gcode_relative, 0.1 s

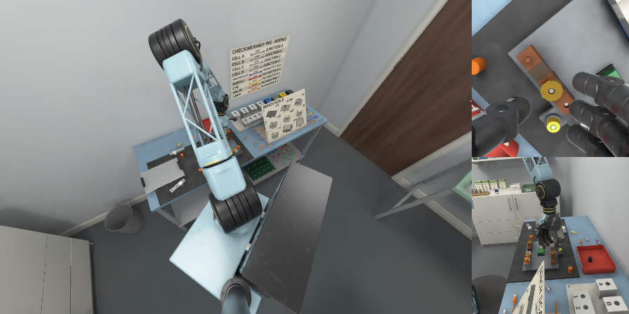R 453 -511 127, 0 0 -100, -34 94 0, 38, tips 0 -32 176, 30 30 178, 0 29 178, -30 30 178. Base. Camera -25 141 967, 28 -50 -82, -87 -49 0

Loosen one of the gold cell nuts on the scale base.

G91 G1 X0.5 Y0.5 Z-12.3 A0.0 B0.0 C0.0 S37.8
